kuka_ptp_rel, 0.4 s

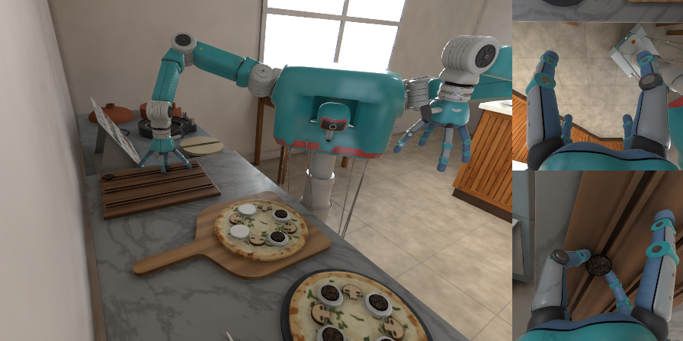R joints 52 109 -87 111 97 -52 -10, 286 -568 887, 0 0 -100, 94 35 0, 33, tips 0 -23 123, 89 0 114, 0 24 123, -90 0 114. L joints 98 63 -71 103 -70 97 -27, 435 216 1137, 0 0 -100, 0 -100 0, 126, tips 0 73 123, 73 0 123, 0 -73 123, -73 0 123. Torso joints 467. Base. Camera 1115 -53 1375, -87 -18 -46, -23 97 6

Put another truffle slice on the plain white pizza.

R: PTP_REL {A1 1.98, A2 2.36, A3 2.53, A4 1.98, A5 1.60, A6 -4.22, A7 0.03}
R: GRIP(18.0)
R: SET_index({index_x -1.3, index_y 0.0, index_z 0.1})
R: SET_ring({ring_x -1.6, ring_y 0.0, ring_z -1.5})
L: PTP_REL {A1 -0.03, A2 0.05, A3 0.00, A4 0.01, A5 0.00, A6 -0.01, A7 -0.04}
